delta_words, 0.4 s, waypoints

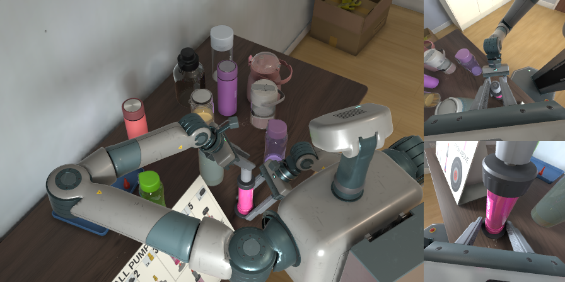R 68 1478 978, -68 69 -24, -33 0 94, 70. L 69 1242 978, 55 80 23, 38 1 -93, 28. Base. Camera 2245, -2 76 65, 100 3 0

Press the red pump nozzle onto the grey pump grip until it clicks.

R down 1 tipaway 0 close 10 L left 139 up 19 away 32 ccw 15
